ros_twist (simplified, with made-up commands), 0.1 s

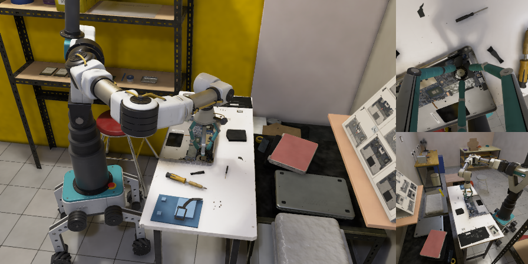R 483 -315 788, 0 0 -100, -97 -25 0, 34, tips 0 -22 199, 21 12 199, -22 12 199. Camera 182 -1361 1668, 21 78 -59, 97 -23 4

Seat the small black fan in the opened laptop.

twist: {linear: {x: 0.001, y: 0.000, z: 0.000}, angular: {x: 0.00, y: 0.00, z: 0.00}}
gripper: {position: 0.020}
thumb: {thumb_x: 0.000, thumb_y: 0.000, thumb_z: 0.000}
index: {index_x: 0.000, index_y: 0.000, index_z: 0.000}
middle: {middle_x: 0.000, middle_y: 0.000, middle_z: 0.000}
